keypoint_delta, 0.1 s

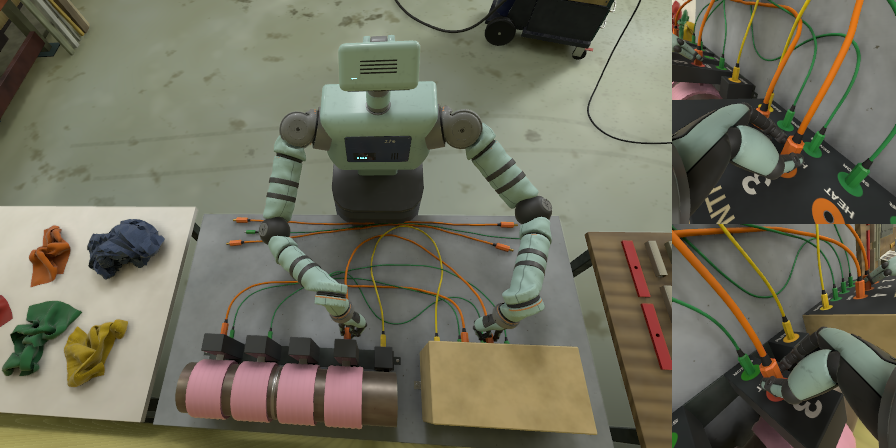R -67 1086 188, -33 84 -43, 94 35 -3, 6, tips 20 25 104, 14 50 105, 5 38 53. L 323 1087 171, 30 85 -43, 93 -36 -7, 5, tips 16 -28 104, 14 -53 105, 6 -38 52. Base. Camera 2059, -8 89 45, 100 9 0

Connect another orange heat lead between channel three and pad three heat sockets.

R489498498522509497512502497t497528488i505472485m500500500 L511498496477510501485503500t499474488i504528487m500500500 B500500500
